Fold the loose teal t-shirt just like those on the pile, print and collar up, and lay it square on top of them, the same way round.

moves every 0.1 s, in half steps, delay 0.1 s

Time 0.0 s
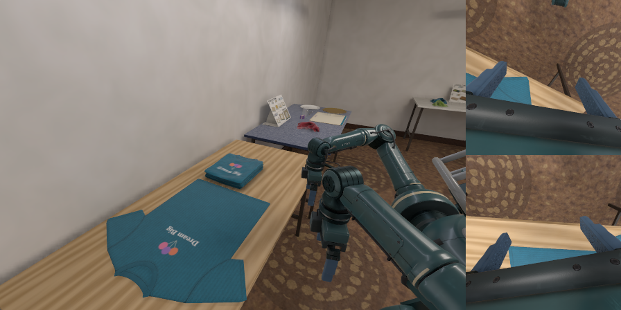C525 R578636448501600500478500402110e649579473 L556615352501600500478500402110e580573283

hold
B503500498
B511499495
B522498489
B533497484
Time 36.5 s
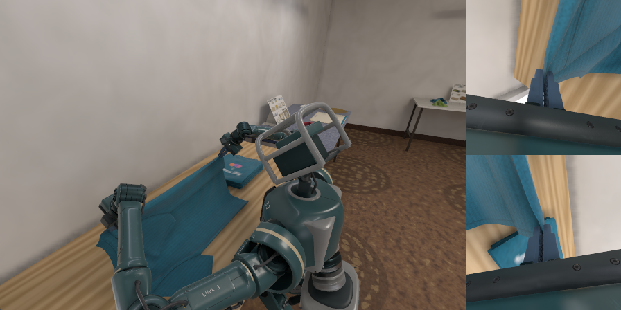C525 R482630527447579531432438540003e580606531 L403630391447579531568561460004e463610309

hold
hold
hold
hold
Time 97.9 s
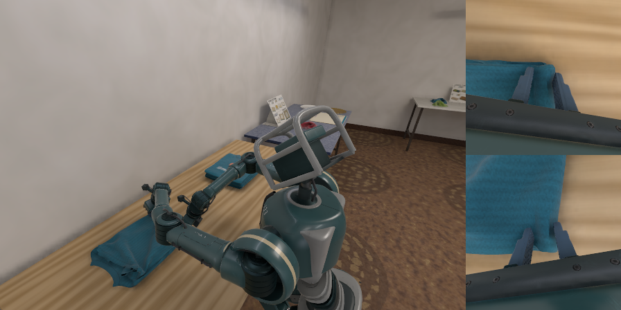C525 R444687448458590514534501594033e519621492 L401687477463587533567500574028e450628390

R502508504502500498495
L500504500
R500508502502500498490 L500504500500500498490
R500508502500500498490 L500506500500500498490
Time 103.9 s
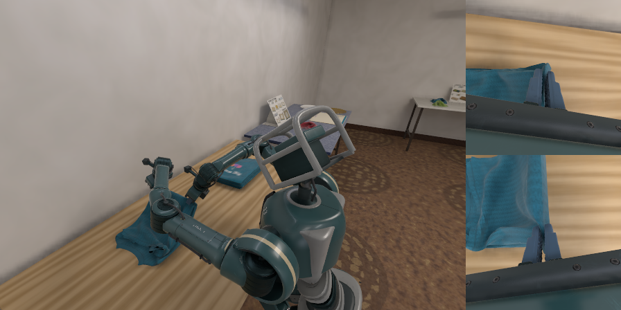C525 R452653459455584529538488592006e529600496 L407652485464581546567488574007e449613388

R517466528510502503500 L517466528510500501500
R519468530508502503500 L519468530508502501500
R521468532508502503500 L521468532508502501500
R523468534508502503500e531476513 L521468534510500501500
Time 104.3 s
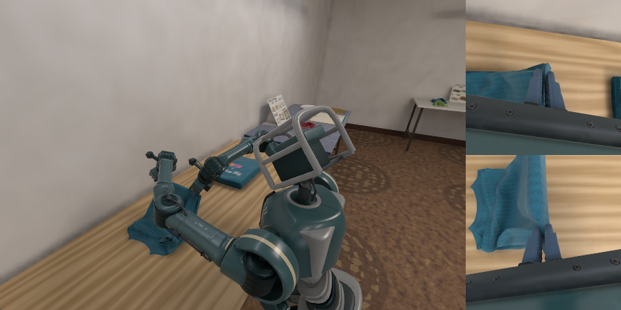C525 R456645465453581535539483590006e534596499 L411645491464578552567483572007e452611391

R523468534508502503500 L521468536510500501500
R525470536510502503500 L522470538510500501500
R524472538510502501500 L526472541510500501500
R526474541508502503500 L526472541510500501500
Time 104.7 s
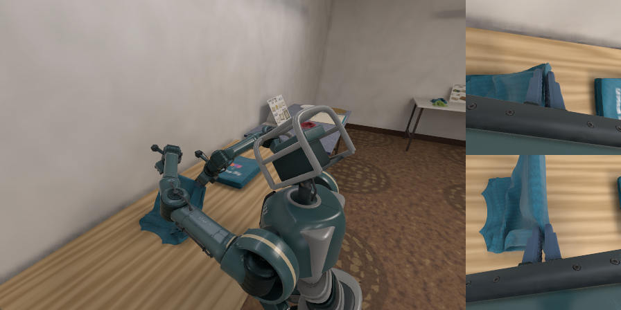C525 R461639472452578541541479589006e541591503 L416638499464574557567478571007e456608396

R528474543508502503500 L524474540510500501500
R528476545510502503500 L526476545510500501500
R528478545510504503500 L528478547510500501500
R530480547508504503500 L530480547510500501500
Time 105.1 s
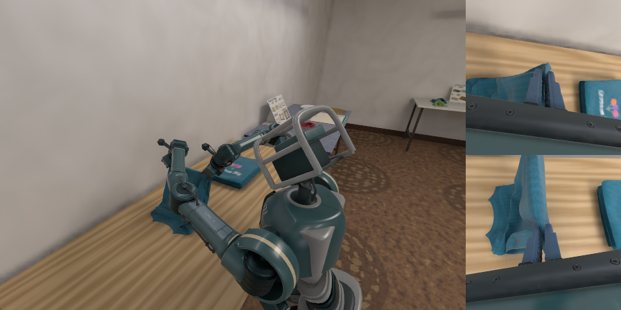C525 R466633482451574546542474587006e549590507 L422633508463569562567474569007e462607403

R530480547508502503500 L528482545510500501500
R523486536 L522486538508500501500
R516492524504502500500 L516492526
R507496511 L507496513
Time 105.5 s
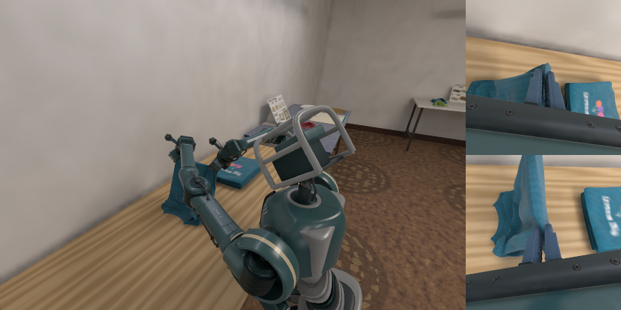C525 R472629491450571551544470585006e558590511 L428629517463565566567470567007e471607411

R502498502502500500500 L500498504502500500500
hold
hold
L500500500
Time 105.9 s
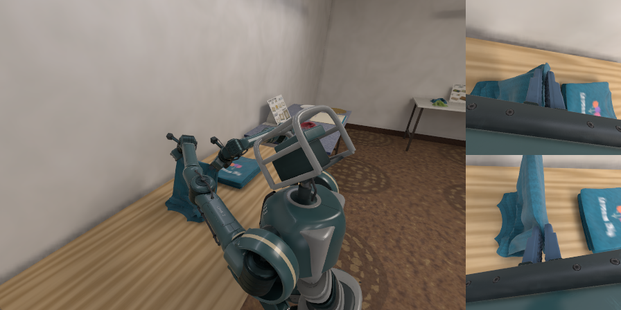C525 R473629493451570552544469584006e559591511 L428628519463565567567469567007e474607413

hold
hold
R500492500e504486498 L500492500e506490503
R500478500e504472498 L500478500e506478503
R502462498e502464500 L500462500e506466505
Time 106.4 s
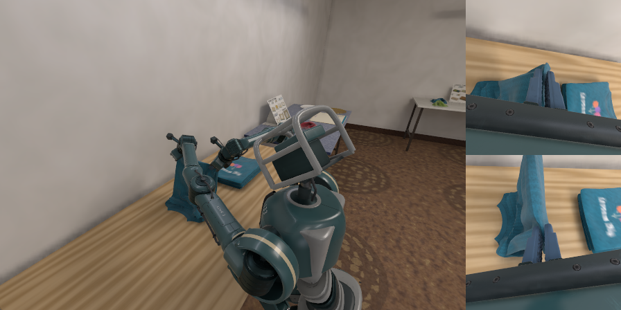C525 R473628493451570552544469584006e559590511 L428628519463565567567469567007e474607413

R502452498e500460500 L500452500e511460507
R500456500e502462500 L500456500e509462507
R500464500e500466500 L500464500e504466502
R500472500e500468502 L498472500e498470500
